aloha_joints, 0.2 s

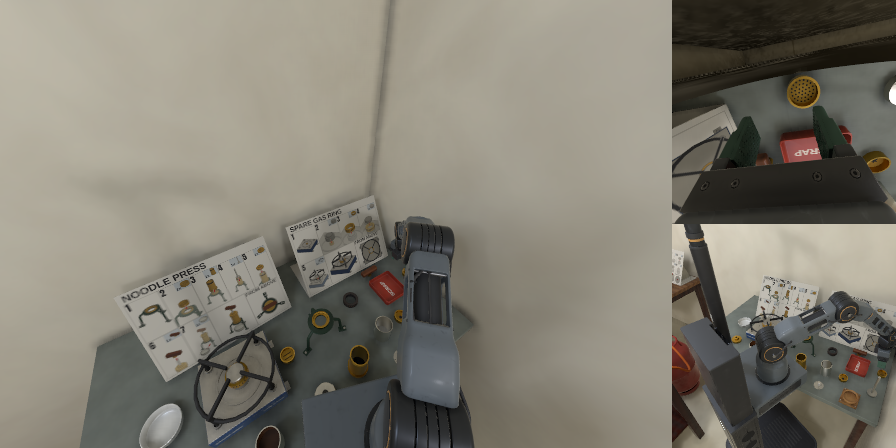R joints 24 60 71 -10 43 52, 587 -263 73, 5 -16 -99, -94 -35 0, 66. Torso joints 584. Base. Camera 23 148 803, 75 -16 -64, -21 -98 0
[0.425, 1.053, 1.234, -0.178, 0.748, 0.915, 0.70, 0.584, 0.000, 0.000, 0.000]

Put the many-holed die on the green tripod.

[0.434, 1.064, 1.239, -0.192, 0.731, 0.918, 0.70, 0.584, 0.000, 0.000, 0.000]
